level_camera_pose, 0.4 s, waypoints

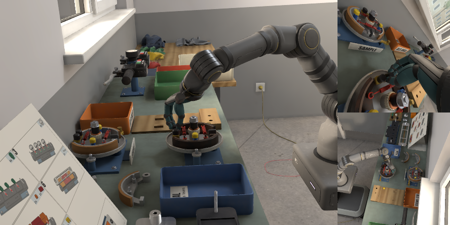R -2 385 962, -3 100 4, -62 -5 78, 10, tips 13 28 105, 20 50 105, 5 51 105. Base. Camera 463, -2 34 94, 100 5 0
R499596490497600504438495578010t500500500i500500500m500500500 B500500500

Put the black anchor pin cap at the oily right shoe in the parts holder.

R499593491497600505438495578000t501517494i498492497m499492496 B501500500
